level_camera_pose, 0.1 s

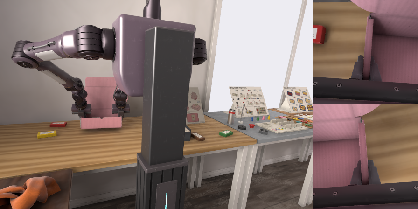R -226 397 1184, -10 87 48, 97 -2 24, 9. L -460 398 1127, -12 87 47, 97 1 24, 9. Base. Camera 1261, 1 23 97, 100 -6 0
R443599546490587548597498524009 L385600532488587547597501524009 B500500500

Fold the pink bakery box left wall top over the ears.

R447600545488587548595497530007 L390600527484588546595502530007
